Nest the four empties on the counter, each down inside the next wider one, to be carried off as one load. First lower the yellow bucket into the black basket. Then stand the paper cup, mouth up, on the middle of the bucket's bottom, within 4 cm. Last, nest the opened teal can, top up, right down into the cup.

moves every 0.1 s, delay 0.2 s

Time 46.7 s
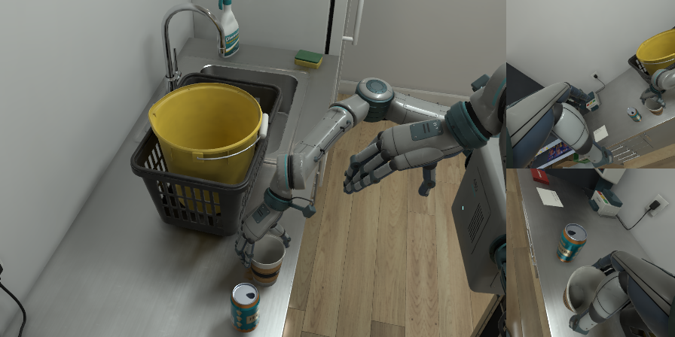C543 R512750442519598497411516456090t515494622i521599620m504598623r488599619l472597601e578696524 L554636390486599501599514491093t515510622i521397619m504395623r487394619l472398598e604663341

Rm500496500r500495500l500502499
Rm500496500r500495500
Rm500496500r500495500
Rm500496500r500495500
Rm500496500r499495500
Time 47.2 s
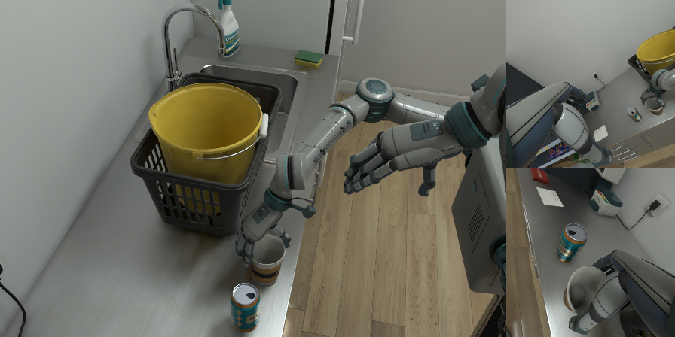C543 R512750442519598497411516456089t515493622i521601620m504594623r488593619l472598600e578696524 L554636390486599501599514491093t515510622i521397619m504395623r487394619l472398598e604663341

Rt500503501i500498501m500501500r499503500l500494503
Rt500506501m500501500
Rr500504500
Rt500504500i500498500m500498499
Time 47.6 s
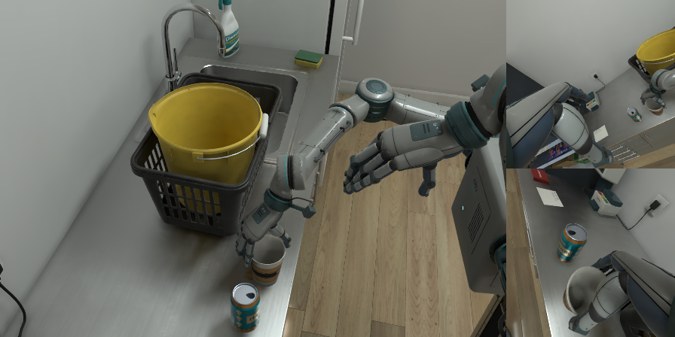C543 R512750442519598497411516456087t515494623i521599620m504593623r487591620l472594602e578696524 L554636390486599501599514491093t515510622i521397619m504395623r487394619l472398598e604663341

Rt500502500
Rm500497500e500505501
R500493500t500506500i500495501m500493500r500496500l501496502
R500484501r500495500l501495502
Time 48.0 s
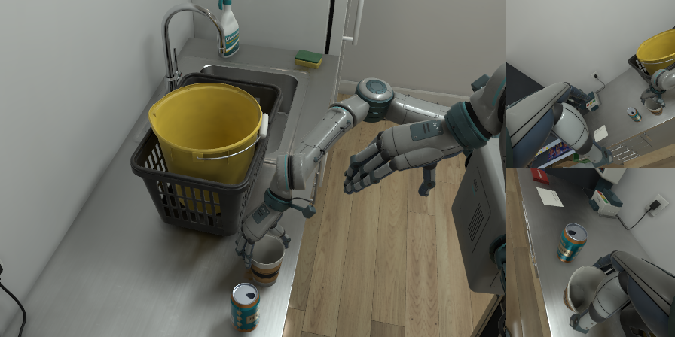C543 R512750442519598497412516456085t515495622i521597620m504593622r487592620l472592603e578697524 L554636390486599501599514491093t515510622i521397619m504395623r487394619l472398598e604663341

R500473501500501501500t499506500m500493500r500495500
R500464502500503501500t499506500i500498501
R499455504500506501500e504479499
R498451505500508501500m500495500e504479497
